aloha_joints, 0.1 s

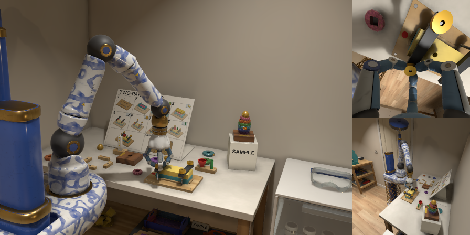R joints 31 16 -6 125 3 39 53, 352 -211 66, 0 0 -100, -3 -100 0, 20, tips 0 -19 131, 13 10 131, -13 13 131. Torso joints 533. Base. Camera -926 -798 708, 89 36 -29, 39 -92 4
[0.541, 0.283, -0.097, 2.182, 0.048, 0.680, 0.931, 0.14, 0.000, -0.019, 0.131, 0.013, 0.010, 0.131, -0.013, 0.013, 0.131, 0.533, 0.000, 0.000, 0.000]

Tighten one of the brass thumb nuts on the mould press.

[0.543, 0.282, -0.093, 2.182, 0.045, 0.682, 0.910, 0.04, 0.000, -0.008, 0.124, -0.002, 0.005, 0.121, -0.005, -0.007, 0.119, 0.533, 0.000, 0.000, 0.000]
